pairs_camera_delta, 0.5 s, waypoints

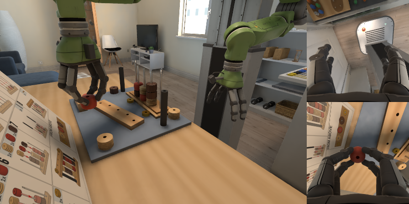R -174 -14 427, 0 90 43, 59 -35 73, 18, tips 19 -17 146, 18 17 146, -18 17 146, -18 -18 146. L 274 22 625, 0 90 43, -28 -41 87, 126, tips 18 74 147, 18 -74 147, -18 -74 147, -18 74 147. Base. Camera 1095, 0 -90 -43

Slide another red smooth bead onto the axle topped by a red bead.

R: position x=+14 y=-23 z=+28 rotation rx=+0.1 ry=+0.9 rz=+0.9 grip=-15 thumb thumb_x=+0 thumb_y=+8 thumb_z=-3 index index_x=+0 index_y=-14 index_z=-6 middle middle_x=+0 middle_y=-14 middle_z=-6 ring ring_x=+0 ring_y=+15 ring_z=-5 | L: position x=+0 y=+0 z=+0 rotation rx=+0.0 ry=+0.0 rz=+0.0 | base forward=+0 left=+0 turn_left=+0.0
